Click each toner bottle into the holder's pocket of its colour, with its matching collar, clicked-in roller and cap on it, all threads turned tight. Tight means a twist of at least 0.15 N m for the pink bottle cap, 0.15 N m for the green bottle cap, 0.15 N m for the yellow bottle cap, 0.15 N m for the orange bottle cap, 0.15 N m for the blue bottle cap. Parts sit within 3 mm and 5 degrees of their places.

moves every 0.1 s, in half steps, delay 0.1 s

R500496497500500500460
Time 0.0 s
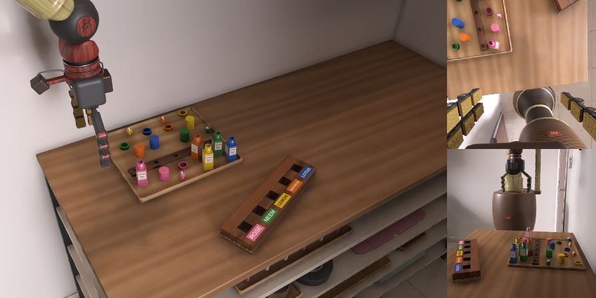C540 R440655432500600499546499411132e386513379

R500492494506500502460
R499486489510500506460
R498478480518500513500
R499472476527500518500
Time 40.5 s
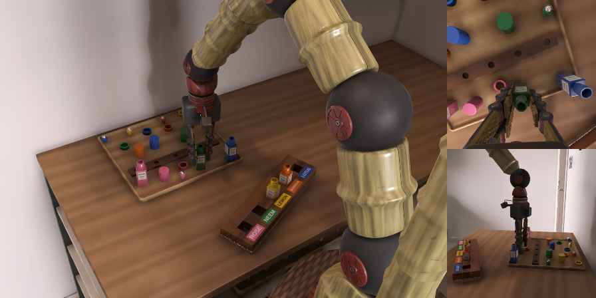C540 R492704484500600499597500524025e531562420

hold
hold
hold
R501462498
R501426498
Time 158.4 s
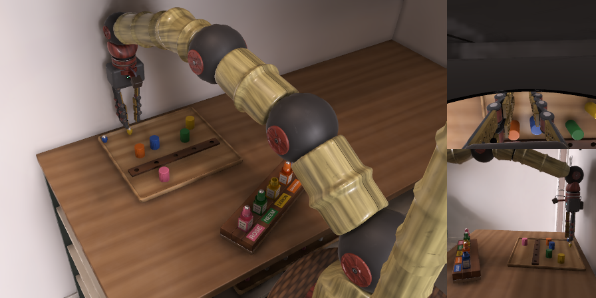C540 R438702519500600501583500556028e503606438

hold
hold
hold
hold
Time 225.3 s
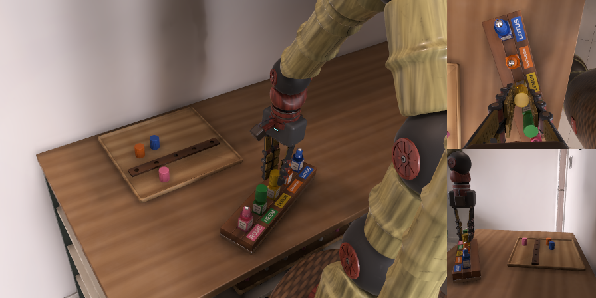C540 R539690453501600500559500419025e559542386

R501498496500614500500
R501498496500614500500
R501498496500612500500
R501498496500612500500
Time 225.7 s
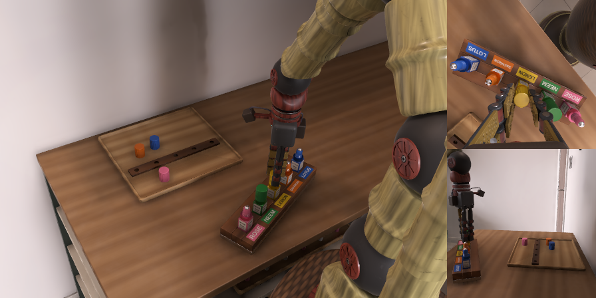C540 R539690453500600500479500402025e559542387

R500498497500612500500
R501498498500604500510
R501496498500566500509
hold
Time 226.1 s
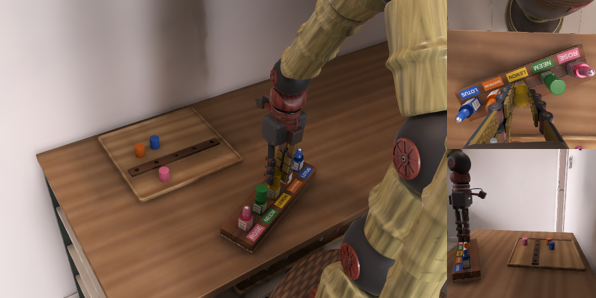C540 R539690452500600499415500447025e559542387

R501496498500504500500
hold
hold
R501498498500494500500
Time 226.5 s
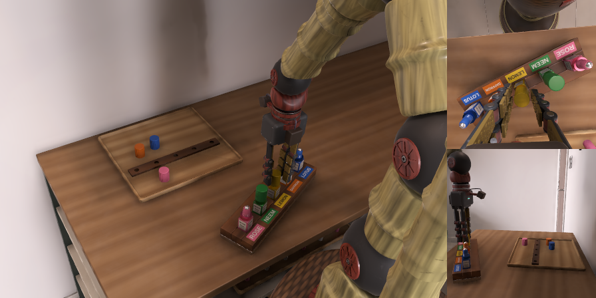C540 R539690452500600499414500448034e559542387

R501498498500462500500
R501498498500428500500
R500496497502412501500
R500496497502410501500
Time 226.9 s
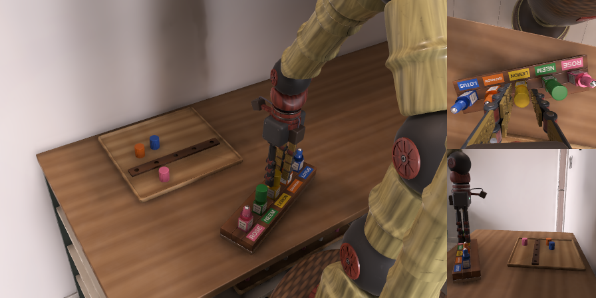C540 R539690452500600500445500417034e559542387

R501496498500410500500
R501498498500410500500
R501498498500412500500
R503498497500412500500
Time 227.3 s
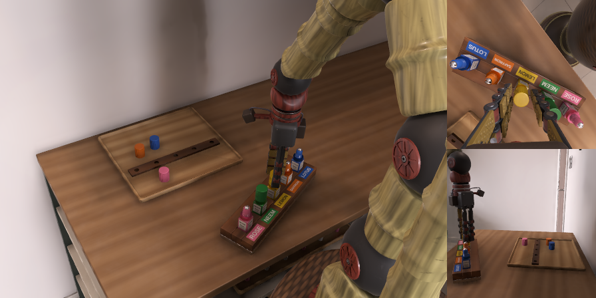C540 R539690452500600499500499400034e559542387

R501496498500410500500
R501496498500416500500
R500496497502448501500
R500498497502480501500
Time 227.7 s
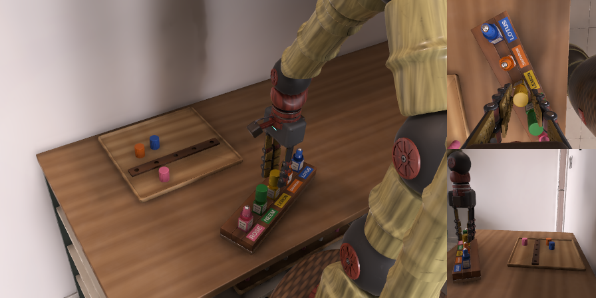C540 R539690452500600499558499419034e559542387

hold
R501498498500500500486
hold
hold
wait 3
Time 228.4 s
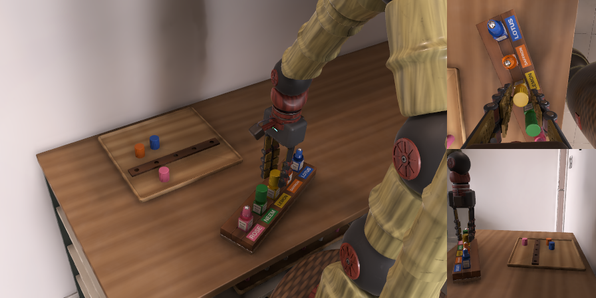C540 R539690452500600500561500421034e559542386

hold
hold
hold
hold
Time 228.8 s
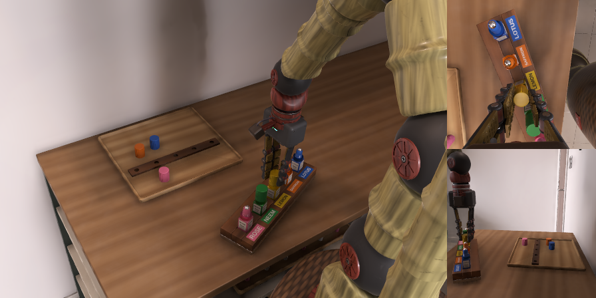C540 R539690453500600500561500421025e559542386

hold
R503496497498500499493
R503496497498508499500
R503496497500542500500
R503496497500578500504
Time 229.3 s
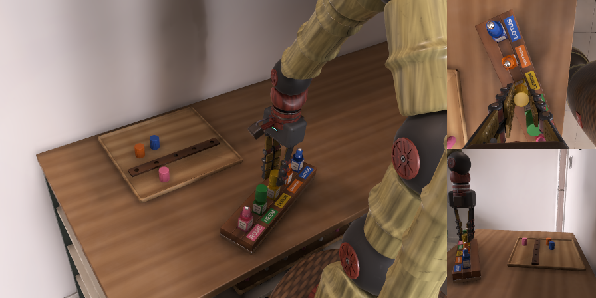C540 R539690453500600500556500417025e559542387

R503496497500594500500
R503496497500598500500
R503496497500600500500
R503496497500594500500
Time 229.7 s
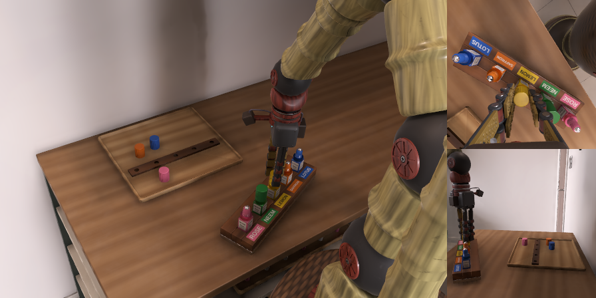C540 R539690452500600500491500400025e559542386

R503496497500560500500
hold
Re500510500
hold
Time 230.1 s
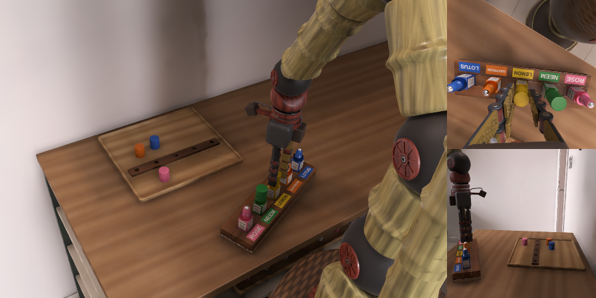C540 R539690452500600500458500409025e559542386

R503496497498502499500
hold
hold
R503496497500504500500
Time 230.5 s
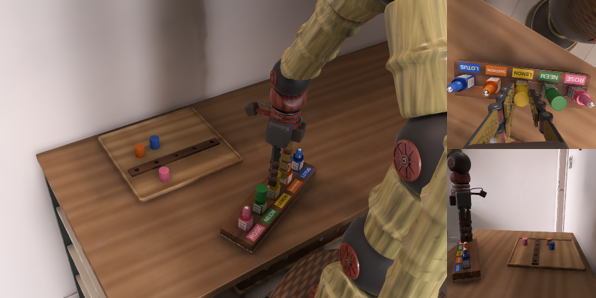C540 R539690452500600500457500410025e559542386

R503496497500508500500
hold
hold
R501496498500500500500
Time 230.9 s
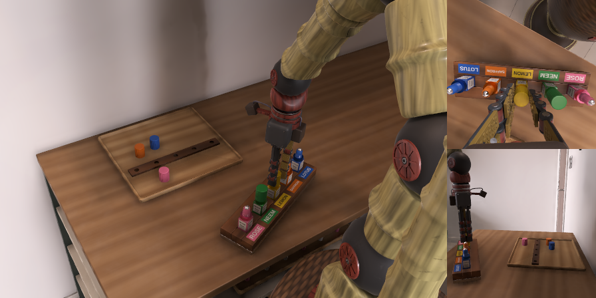C540 R539690453500600500455500411025e559542386

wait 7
R501498498500500500511
hold
hold
hold
hold
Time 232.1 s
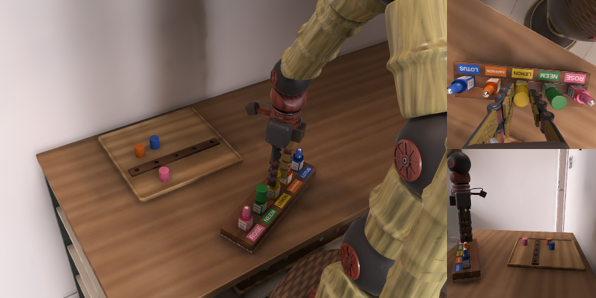C540 R539690452500600500455500411031e559543386

hold
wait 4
R501496498500502500500
R501498498
R500498500500502500500
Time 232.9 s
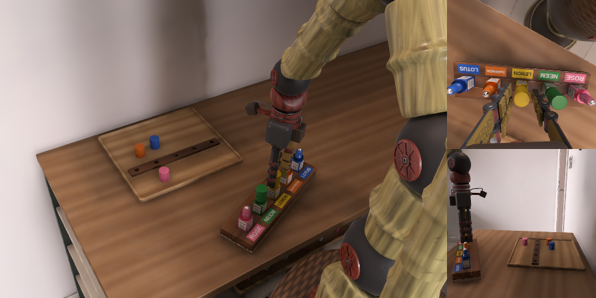C540 R539690453500600500454500411036e559543386

hold
hold
R501492496
R501464496500498500500
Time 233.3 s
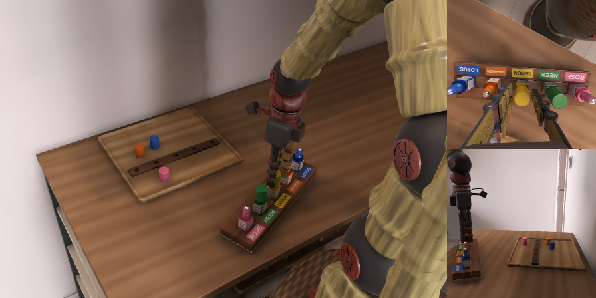C540 R539690453500600500454500411036e559543387

R497438500500490500503
R478440510500456500500
R453462521500422500500
R425484533500404500500
